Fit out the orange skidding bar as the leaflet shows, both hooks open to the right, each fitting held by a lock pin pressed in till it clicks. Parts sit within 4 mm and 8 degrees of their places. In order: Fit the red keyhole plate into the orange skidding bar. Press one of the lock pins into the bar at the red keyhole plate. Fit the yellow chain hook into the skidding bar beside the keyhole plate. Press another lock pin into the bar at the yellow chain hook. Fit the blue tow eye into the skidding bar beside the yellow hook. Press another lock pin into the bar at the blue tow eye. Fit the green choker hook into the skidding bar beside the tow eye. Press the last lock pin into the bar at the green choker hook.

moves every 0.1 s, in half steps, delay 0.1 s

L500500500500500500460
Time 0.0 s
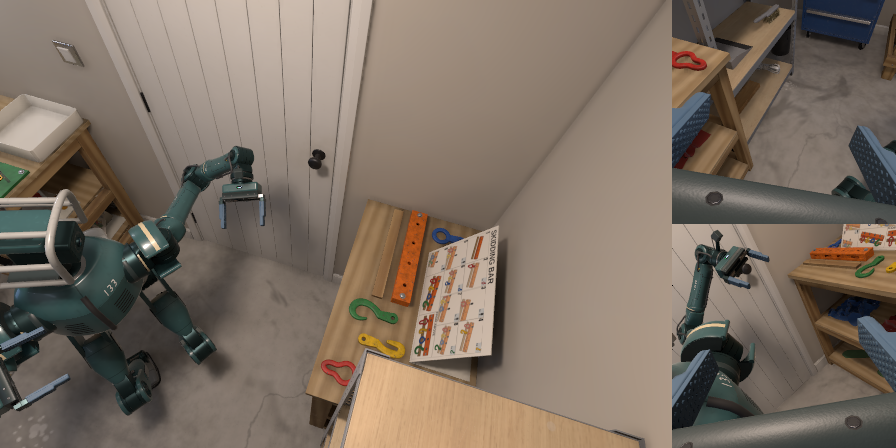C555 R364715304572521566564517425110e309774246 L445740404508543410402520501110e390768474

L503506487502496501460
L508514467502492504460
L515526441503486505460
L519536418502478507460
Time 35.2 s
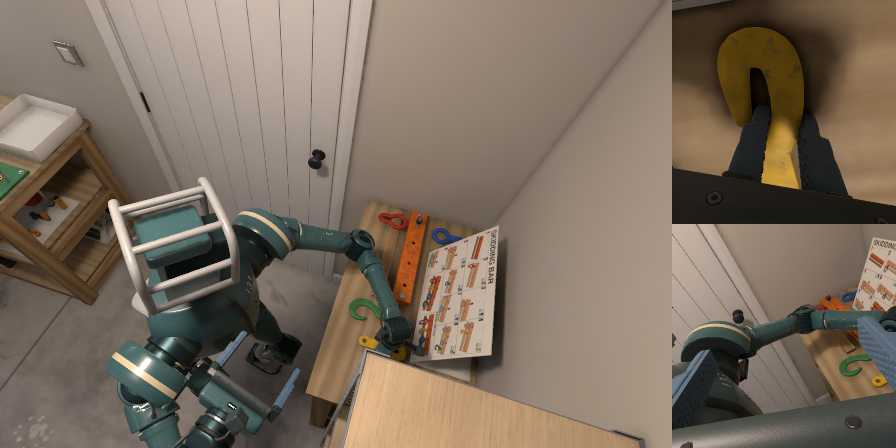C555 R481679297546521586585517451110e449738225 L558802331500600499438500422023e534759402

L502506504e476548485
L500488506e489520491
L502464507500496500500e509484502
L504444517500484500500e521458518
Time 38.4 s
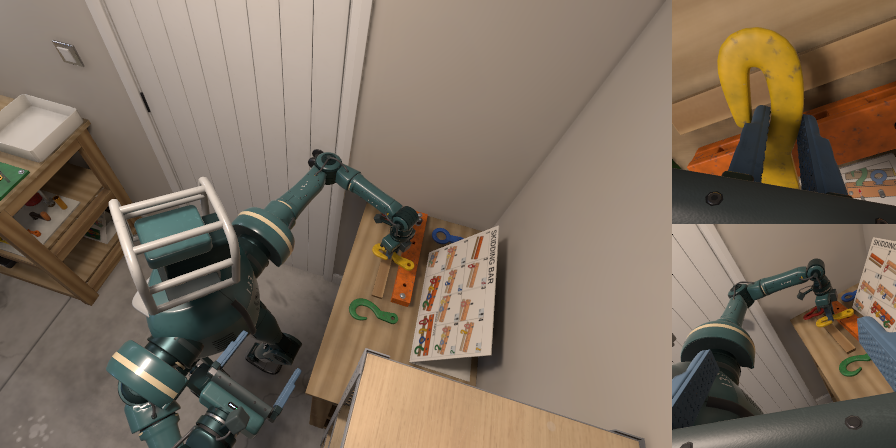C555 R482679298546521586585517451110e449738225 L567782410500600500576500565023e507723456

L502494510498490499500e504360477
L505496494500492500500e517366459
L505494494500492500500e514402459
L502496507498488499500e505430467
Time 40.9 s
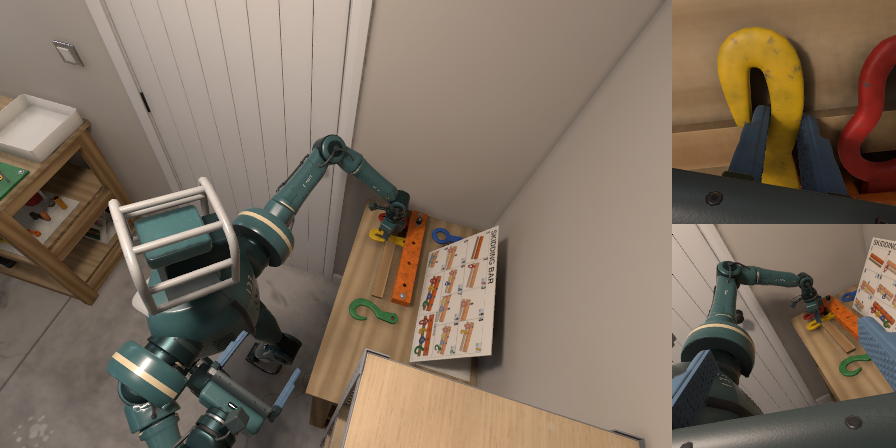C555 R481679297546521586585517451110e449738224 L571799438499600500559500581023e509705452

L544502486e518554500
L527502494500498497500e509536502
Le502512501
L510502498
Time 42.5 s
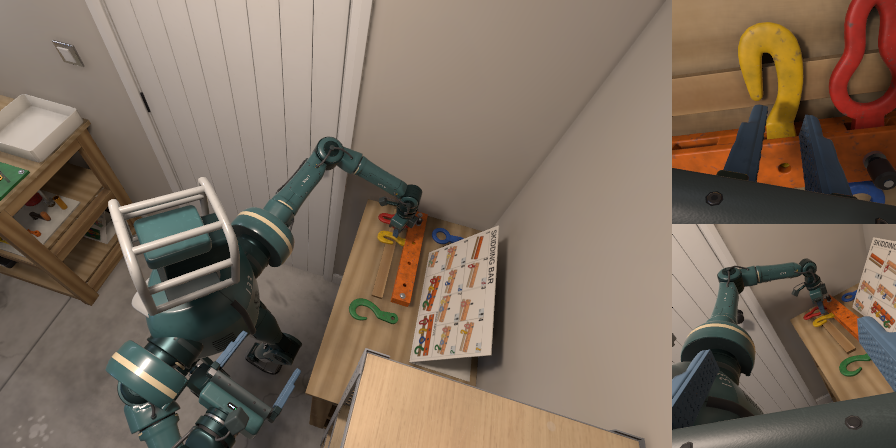C555 R481679298546521586585517451110e449738225 L576787436501600500560499580027e506710455

Le494536510
Le496532507
hold
Le499524504
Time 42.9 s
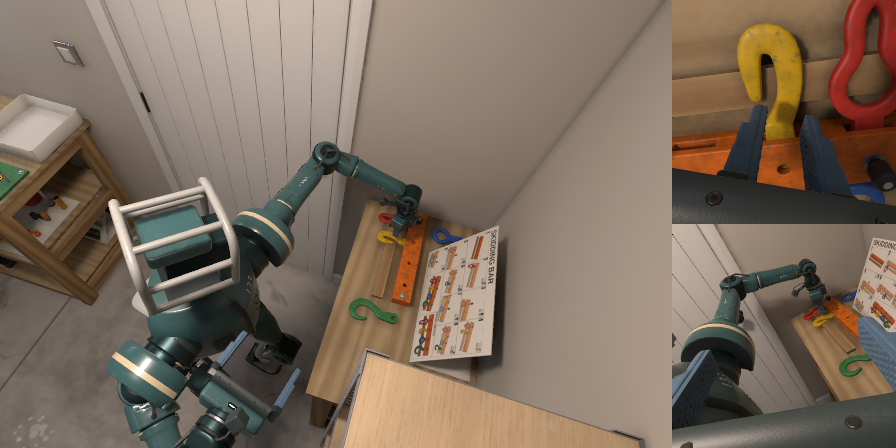C555 R481679298546521586585517451110e449738224 L576787436501600500560499580027e505716457

L499500502502500501500
hold
Le500510503
hold
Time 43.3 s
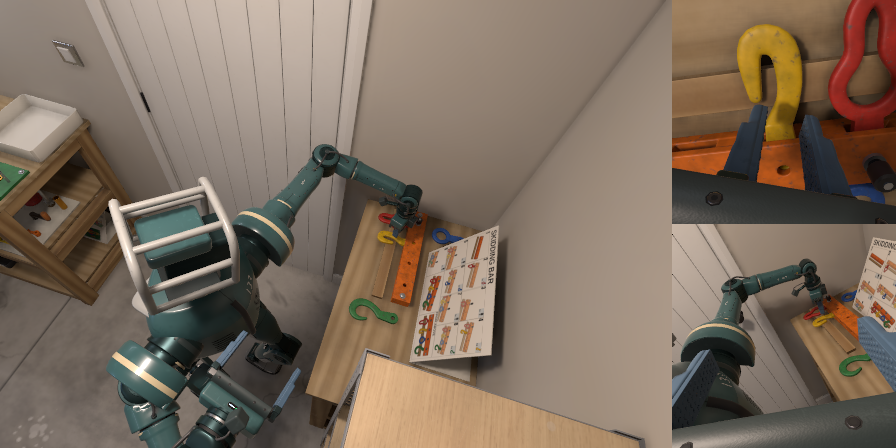C555 R481679297546521586585517451110e449738224 L575788436500600501561499580027e505719457

Re500502500 Le499512502
hold
hold
Re499500502 Le499508502
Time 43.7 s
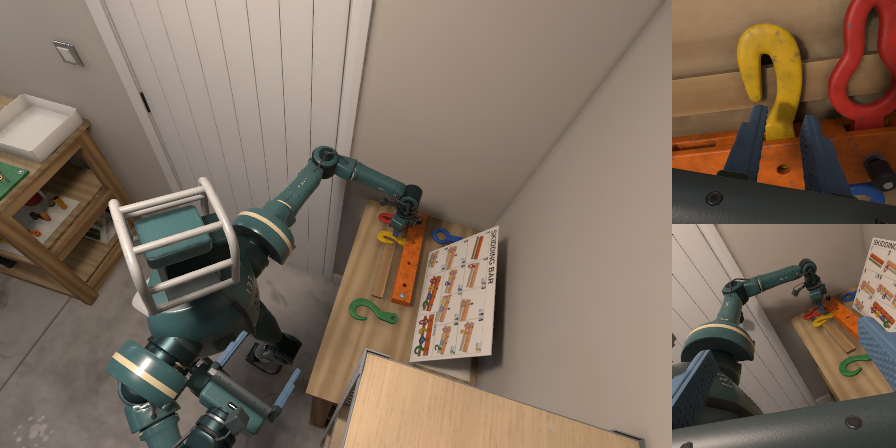C555 R481679297546520586585517451110e449738224 L576787436500600501561499580027e505721457

hold
L501500498
hold
Re499500502 Le499508502
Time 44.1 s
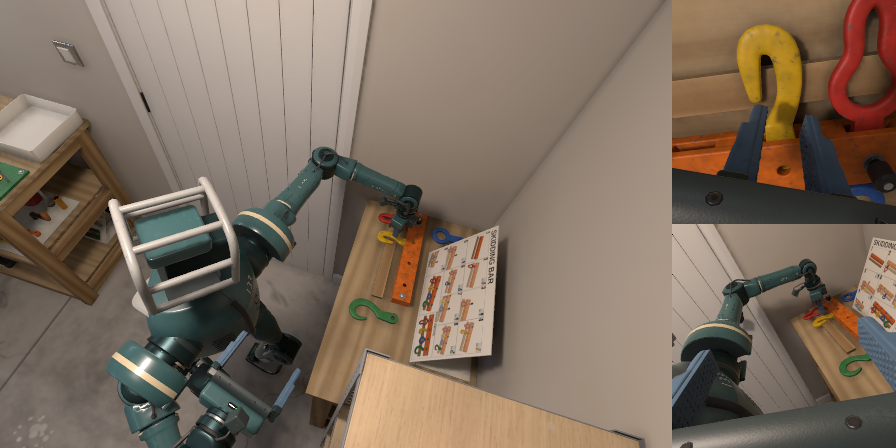C555 R481679297546521586585517451110e449738224 L576788436500600501561499579027e504722458

hold
hold
hold
L499498489502508501509
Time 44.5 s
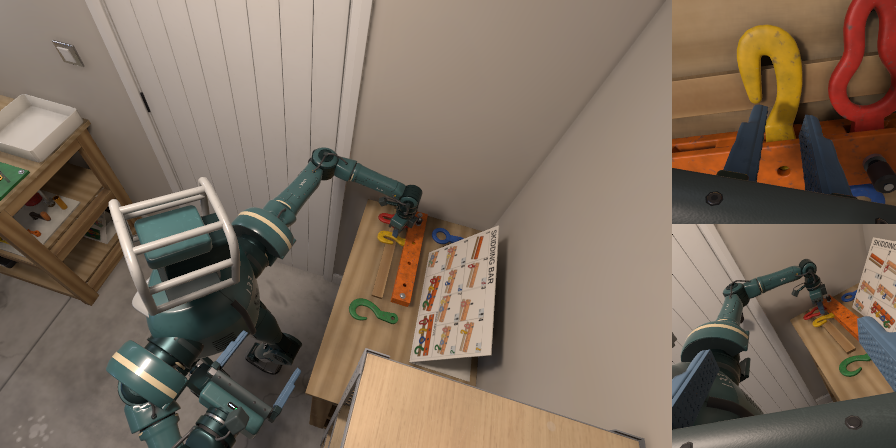C555 R481679297546521586585517451110e449738224 L576788436500600501561499579027e504723458

L497494460507528501500
L498490429514548502500
L498490408519562503500e540516476
Re498500499 L498494400519568503500e549506466
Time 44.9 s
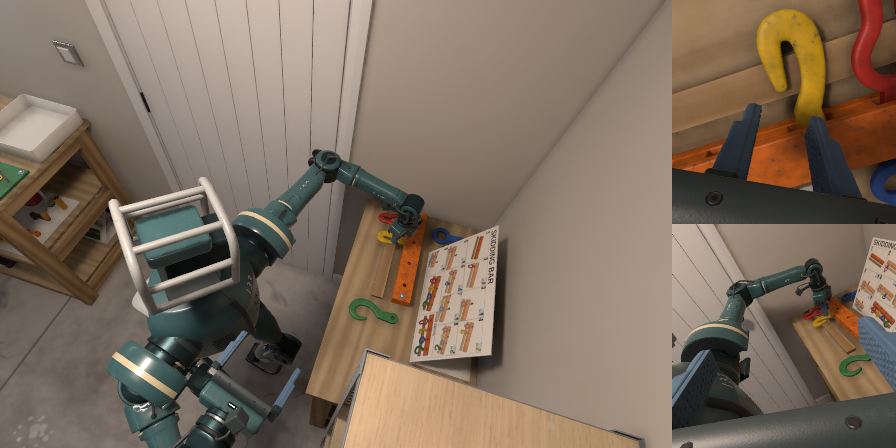C555 R481679297546521586585517451110e449738224 L575786423500600509581494558036e509725454

L497496394520572504500e554504460
L500492391521574503500e559504451
L500492388521574503500e560506444
L500494394521572503500e557500441
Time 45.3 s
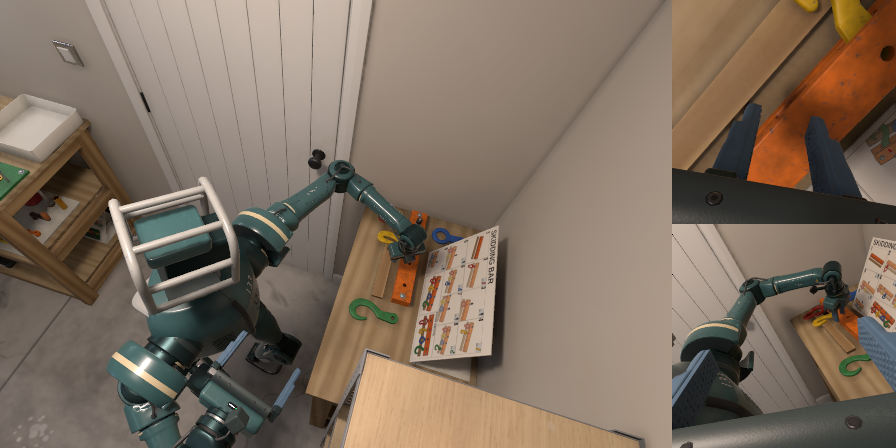C555 R482679297546521586585517451110e449738224 L575785402507597522599491509036e521726445

L500496394521572503500
L500494394520570502500
L500494391517572499500
L503494388515572495500
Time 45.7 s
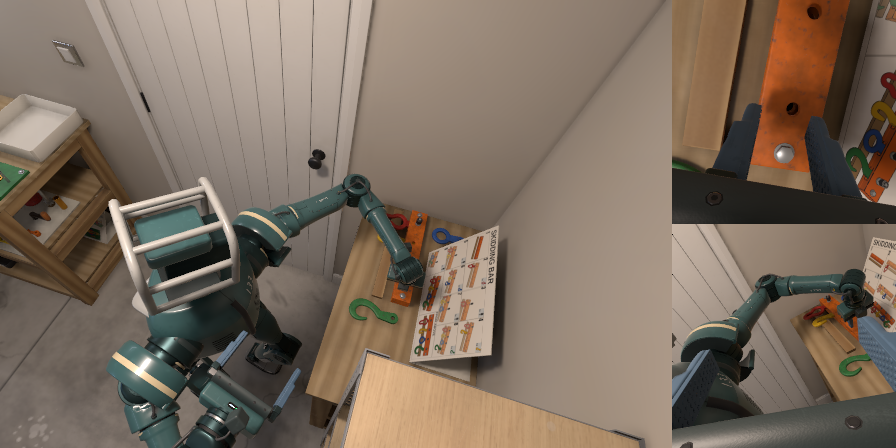C555 R481679297546521586585517451110e449738224 L575783379520593530590495457036e532726431

L504494386514572491500
L504494384512572486500
L504492384509572484500e525490442
L504492384506572481500
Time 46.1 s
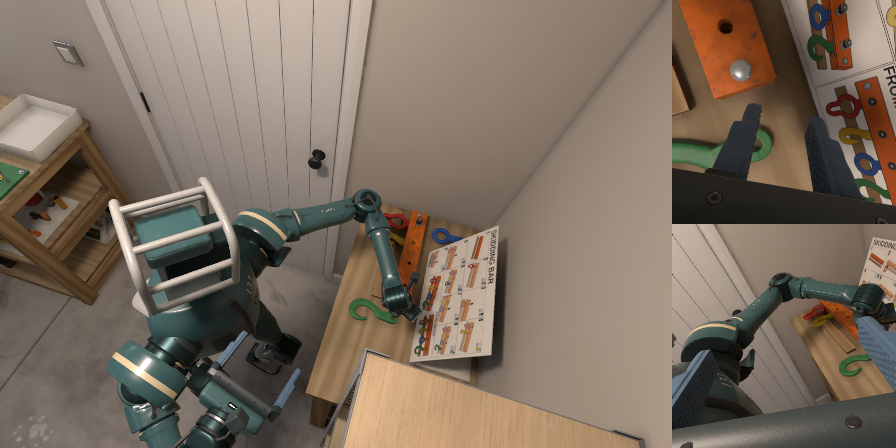C555 R481679297546521586585517451110e449738224 L576782355542588522556494418036e538726417

L504492384503570479500
L502494382502572480500
L501492381502572480500
L500492382503570479500
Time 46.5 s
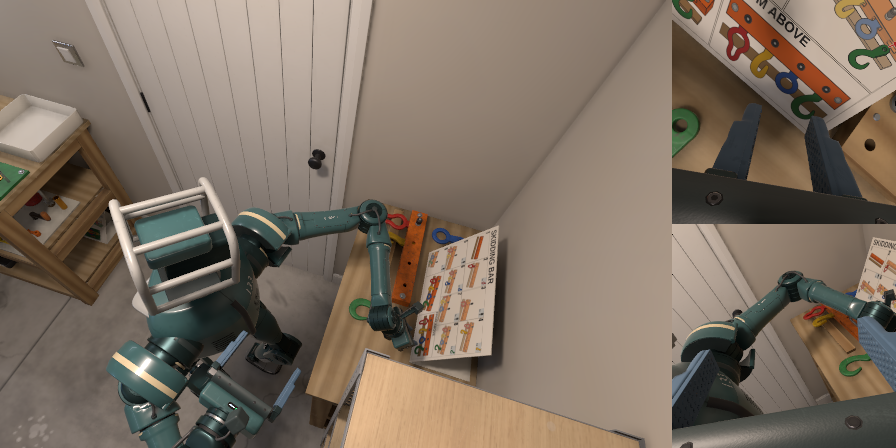C555 R481679297546521586585517451110e449738224 L576780331559581497507492401036e541726407

L498492381503572479500e507498458
L497492383502570480500e506494460
L497492391502564483500
L497494409502554486500
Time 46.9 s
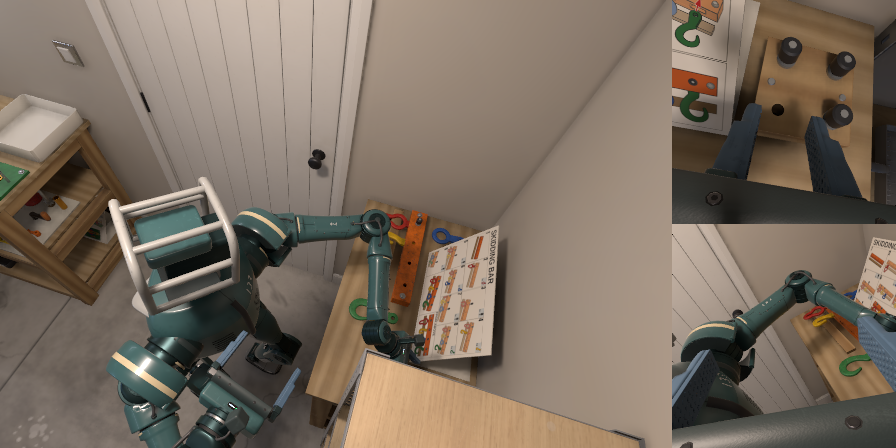C555 R481679297546521586585517451110e449738224 L576779307562572469458497409036e543725398

L499494435501540487500
L499496462499526492500
L499500483
hold
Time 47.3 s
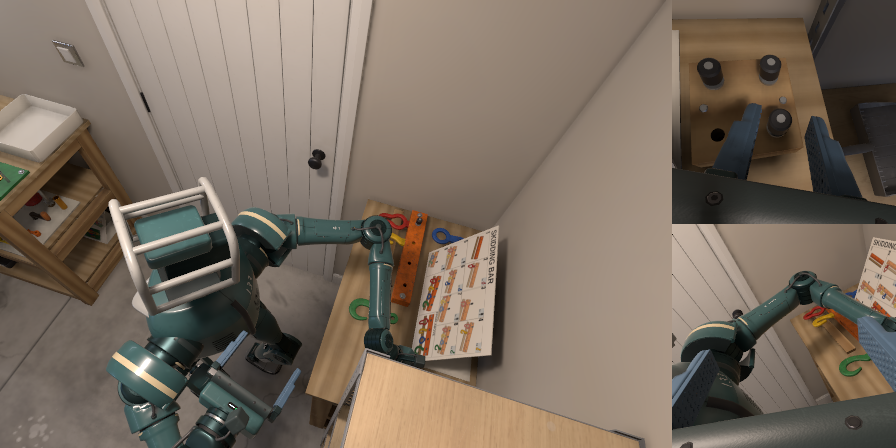C555 R481679297546521586585517451110e449738224 L575778297558569457440500420036e543726395

hold
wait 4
L500500503
hold
hold
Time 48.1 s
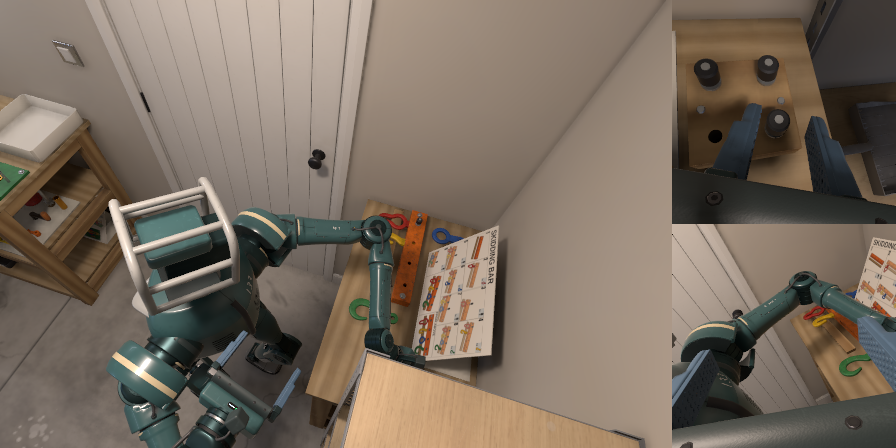C555 R481679297546521586585517451110e449738224 L575778298558569457440500420036e543726395

hold
L509512492
L518526486
L518536486
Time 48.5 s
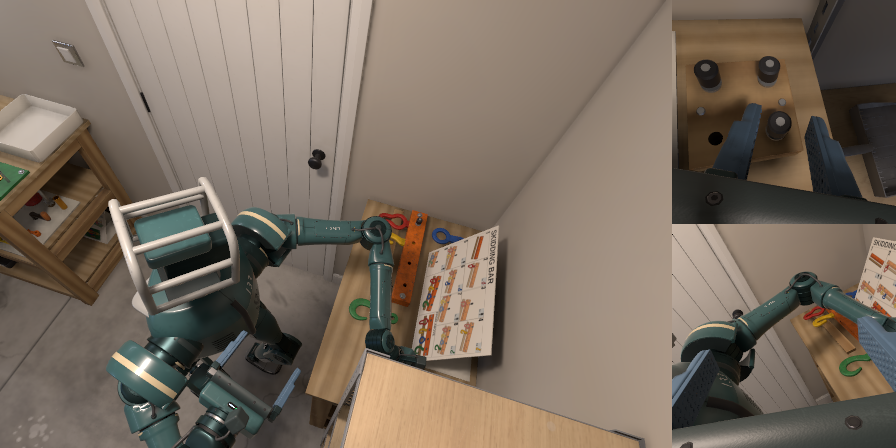C555 R481679297546521586585517451110e449738224 L577782296558569457440500420036e543727394

L514536491
L507532495
L503530500500500500464
L500520500e500502497
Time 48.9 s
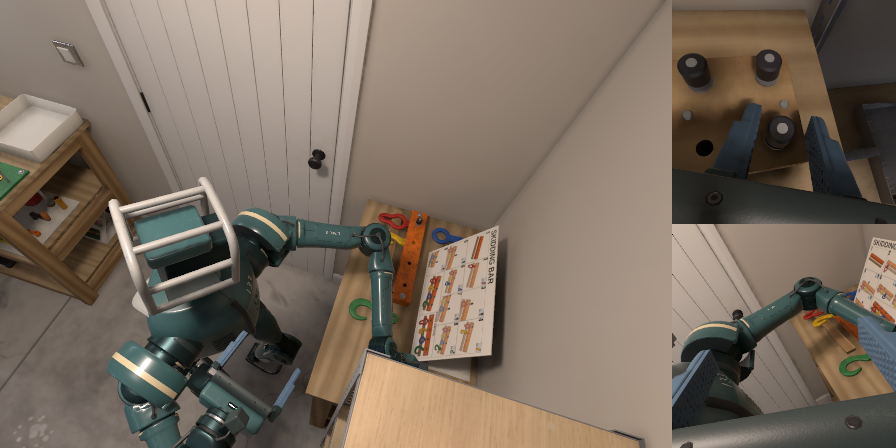C555 R481679297546521586585517451110e449738224 L579788295558569457440500420034e543731392

Le500498500
L500500500
hold
hold
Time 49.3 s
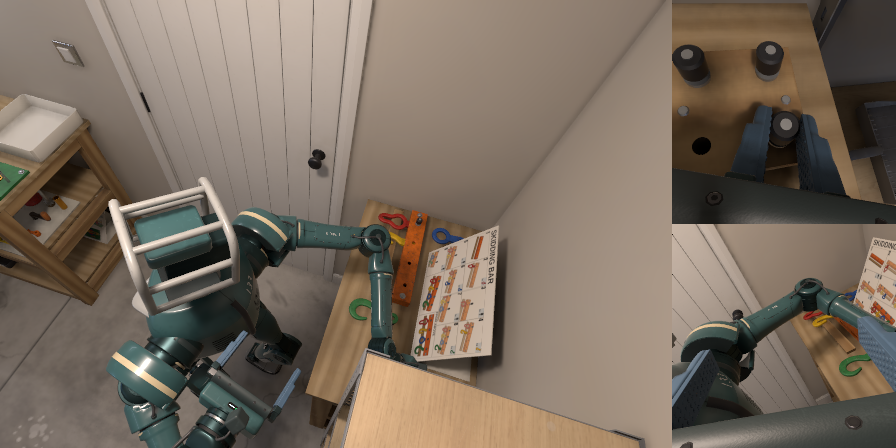C555 R481679297546521586585517451110e449738224 L579789295558569457440500420021e543731391

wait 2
L500476500
L500452500
L500430500
L500424503e502458510
L501428520500498500500e500458518
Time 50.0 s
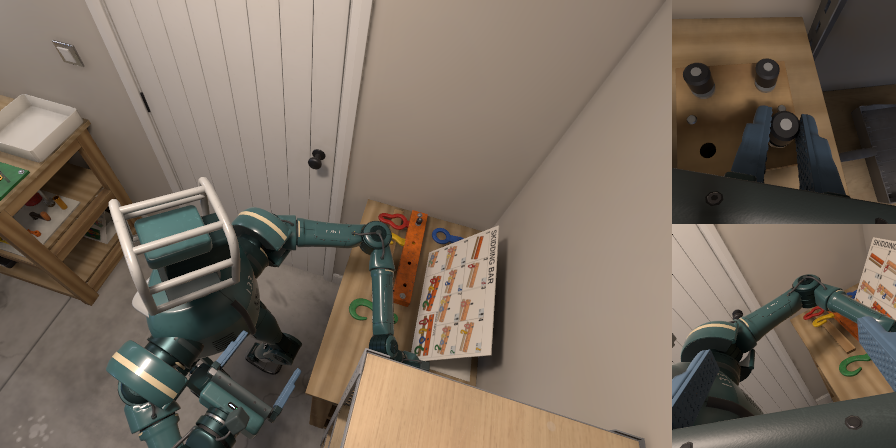C555 R481679297546521586585517451110e449738224 L579777295558569457440500420021e543725393

L501440541500494500500
L502468576500488500500
L504492602500484500500
L505504616500484500500
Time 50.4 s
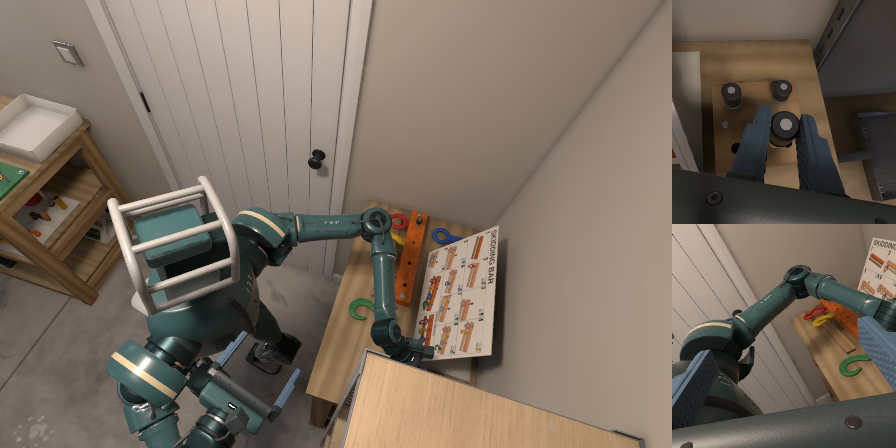C555 R481679297546520586585517451110e449738224 L579769306561569460445500416021e541721406

L503506617500484500500e473502594
L502506619500482500500e466498596
L502506619500482500500e460500590
L505506619500482500500
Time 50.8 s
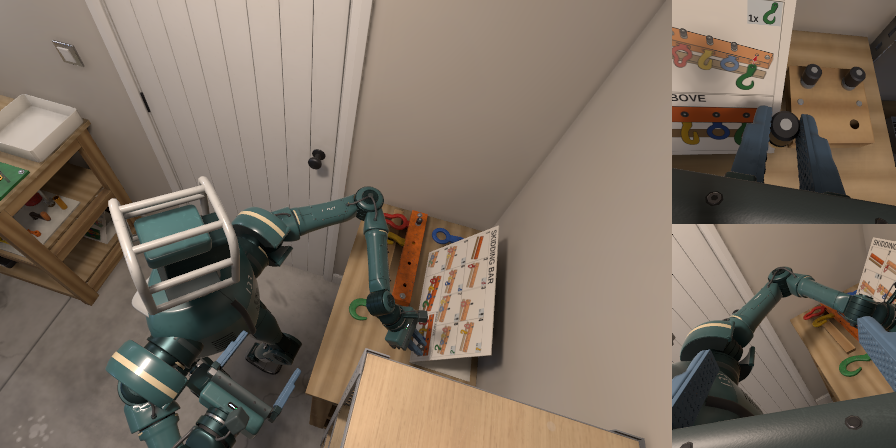C555 R481679297546521586585517451110e449738224 L579770331565569467455500410021e535721425

L505508622500482500500
L503506620500482500500
L502504619502482501500
L503504617502482501500
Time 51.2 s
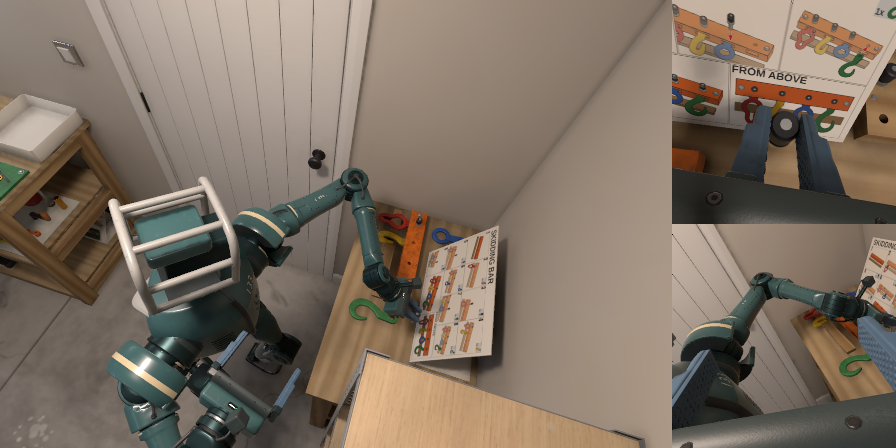C555 R481679297546521586585517451110e449738224 L580771359569569477469500405021e522723443

L503506617500482500500
L502508619500482500500
L502506619500482500500
L502504619501482498500
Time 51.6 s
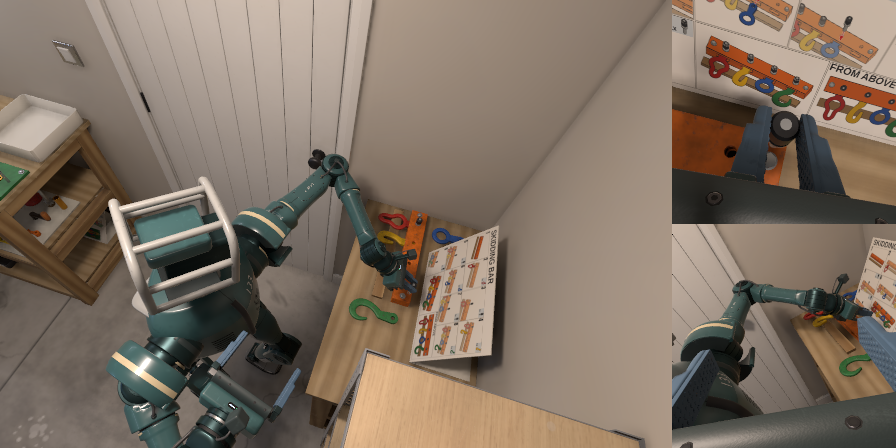C555 R481679297546521586585517451110e449738224 L581772381571569485480499402021e506724457

L502506619501482498500e416508541
L501506620500482500500e419510535
L500504618500482500500e425508527
L500504618502482501500e429506523
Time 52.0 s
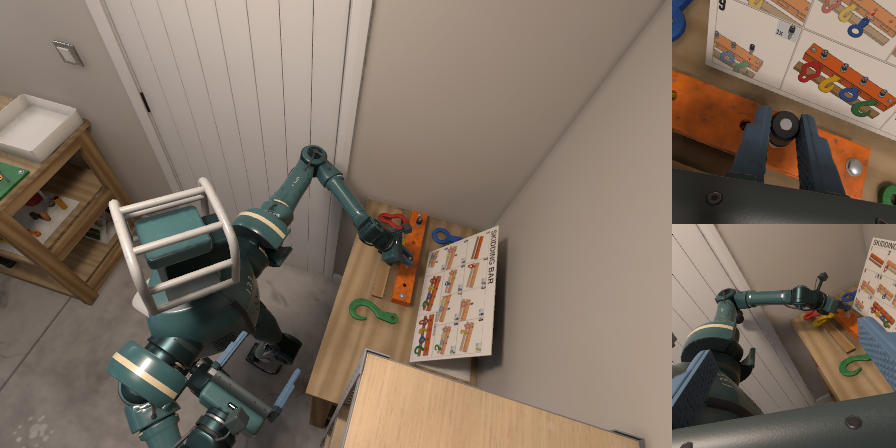C555 R482679297546521586585517451110e449738224 L581773405572569494492499400021e489726464

L502506613502484501500
L502504592500486500500
L500502564500490500500
L499500534
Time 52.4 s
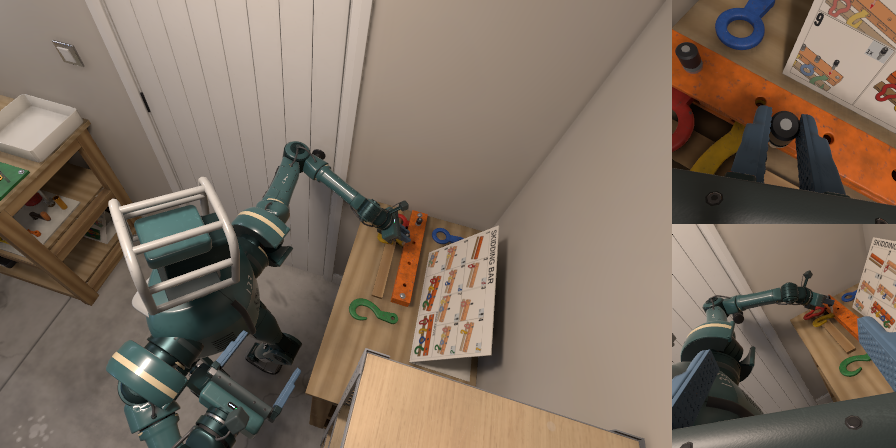C555 R481679298546521586585517451110e449738224 L581774426572569502503500400021e479726467

hold
hold
hold
hold
hold
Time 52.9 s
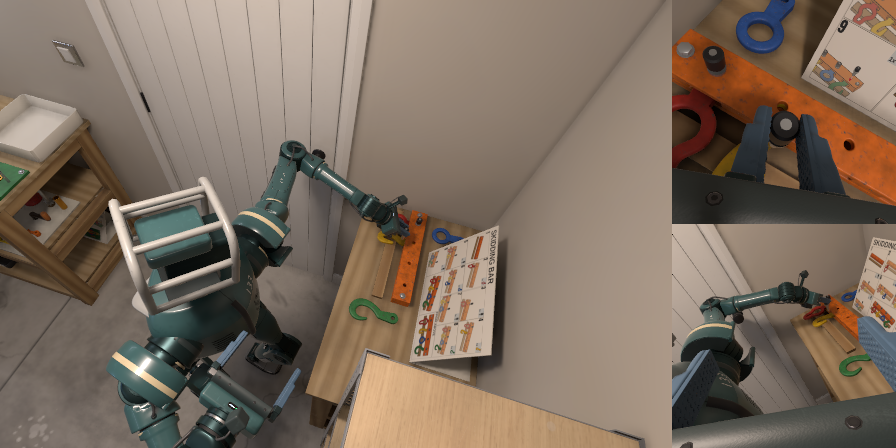C555 R481679297546521586585517451110e449738224 L581775429572569503504500400021e478726467

L500500497
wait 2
L500498500
hold
L503500500
L523502499
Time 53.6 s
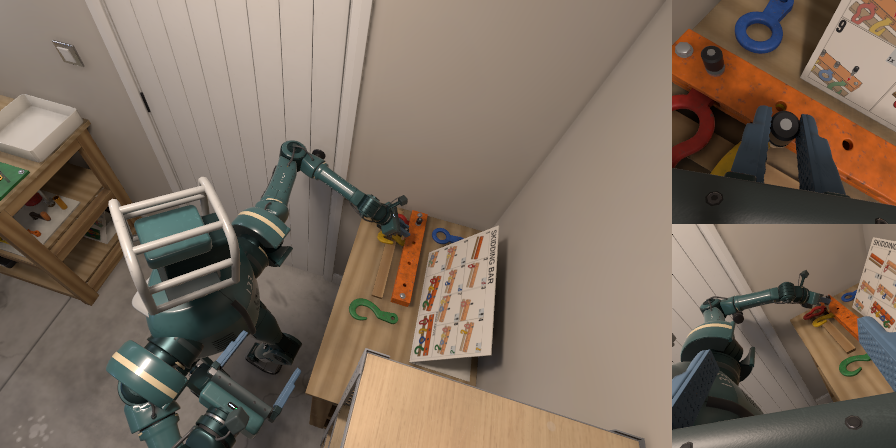C555 R481679297546521586585517451110e449738224 L581774429572569503504500400021e479726467

L544504499
L555512498
L552520501
L533528499
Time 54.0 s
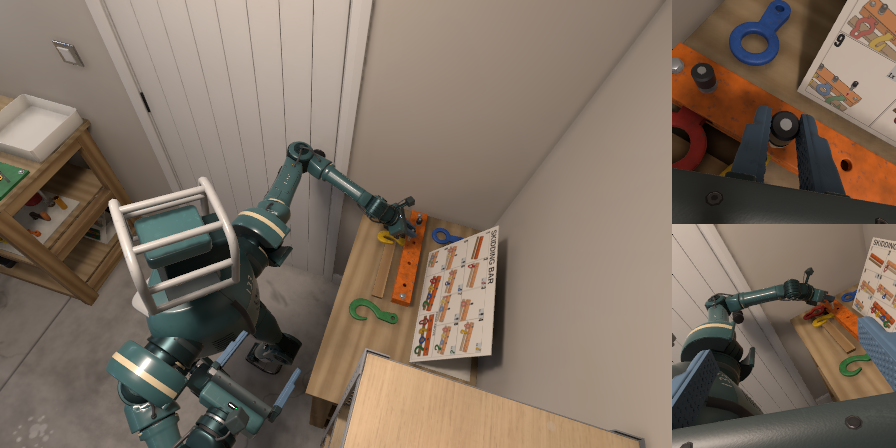C555 R482679297546521586585517451110e449738224 L590776428572569503504500400021e488725465

L511534499
L500534500
L499530502
L498520499
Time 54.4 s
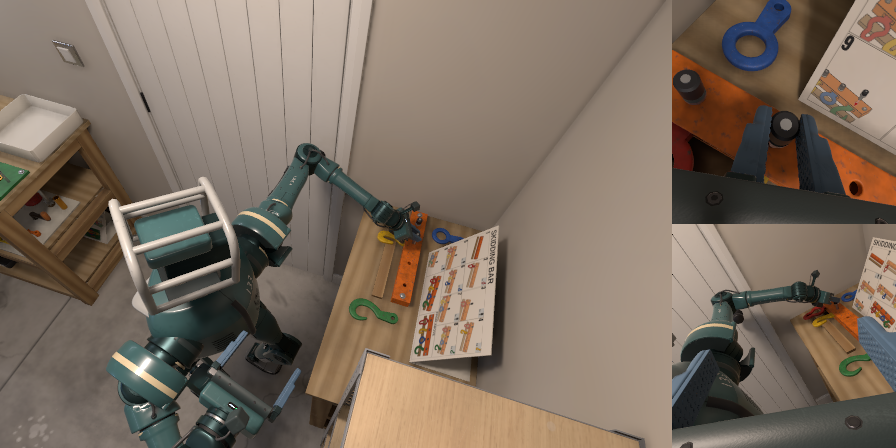C555 R481679297546521586585517451110e449738224 L593783428573569503504500400021e491725464

hold
L498506499
hold
L498504499
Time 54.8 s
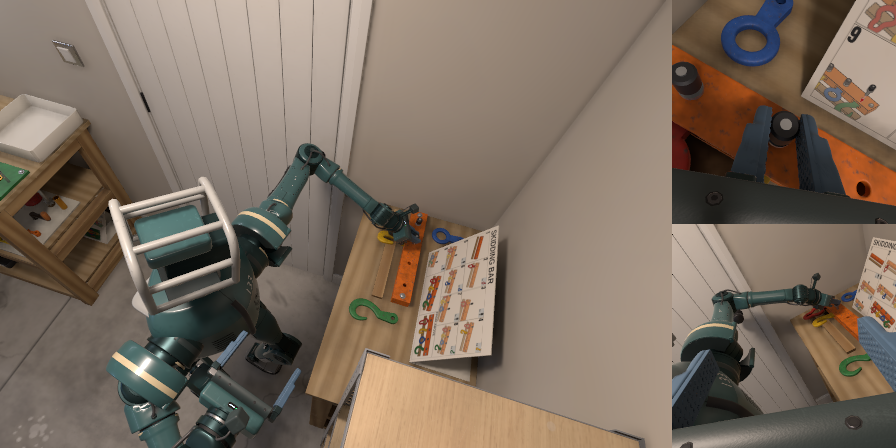C555 R481679297546521586585517451110e449738224 L593785428573569503504500400021e491725464

L500512500
L501522498
L501530498
L501536498
